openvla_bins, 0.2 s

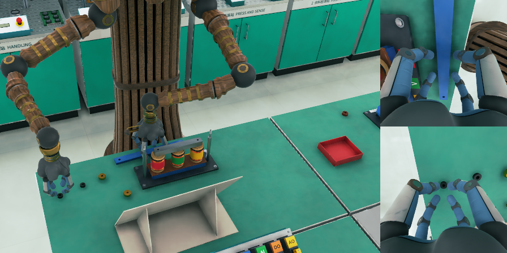R -544 254 1836, -5 75 65, 92 29 -25, 33, tips 0 -26 179, 27 0 179, 0 27 179, -26 0 179. L -187 107 2087, -6 75 65, -94 -26 22, 71, tips 0 45 179, 46 0 179, 0 -46 179, -45 0 179. Base. Camera 1478, 6 -76 -65

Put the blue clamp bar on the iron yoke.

128 128 128 128 128 128 43 128 128 128 128 128 128 128 128 128 128 128 128 128 131 131 128 128 128 70 128 121 128 121 128 128 128 135 128 136 128 128 128 128 128
